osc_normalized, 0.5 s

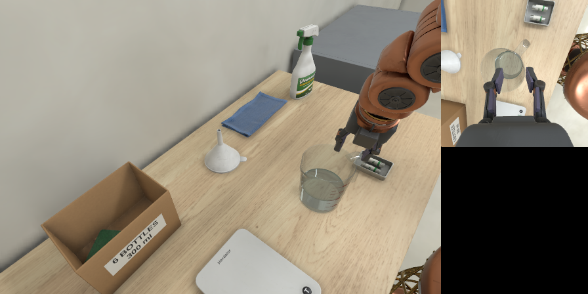R 420 28 197, 17 -27 -95, -97 -21 -11, 45. Camera 335 492 611, 53 -49 -69, -74 -67 -9

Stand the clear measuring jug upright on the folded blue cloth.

[-0.158, 0.097, -0.021, 0.010, 0.012, -0.039, 0.07]
